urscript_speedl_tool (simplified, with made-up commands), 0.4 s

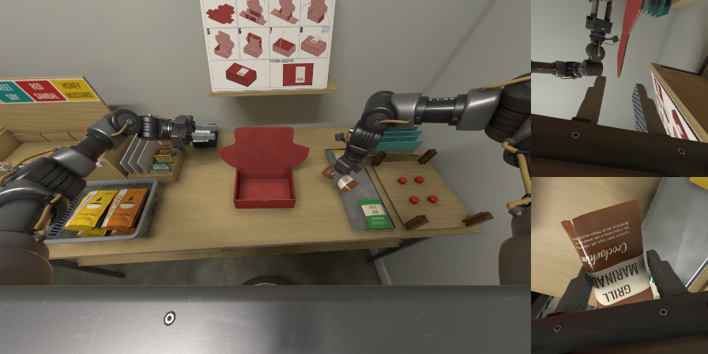R 294 553 405, 1 100 2, 80 -2 60, 64. L -183 405 486, 100 7 1, -1 -1 100, 34. Base. Head 0 54. Camera 1532, 0 81 59, 100 0 0

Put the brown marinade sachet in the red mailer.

right: speedl(in_tool([0.157, -0.253, -0.015, -0.04, 0.03, -1.12]), a=5)
right: rq_move(107)
left: speedl(in_tool([0.000, 0.000, 0.000, 0.00, 0.00, 0.00]), a=5)
left: rq_move(177)
set_base([0.000, 0.000, 0.000])
set_head([0.00, 0.00])
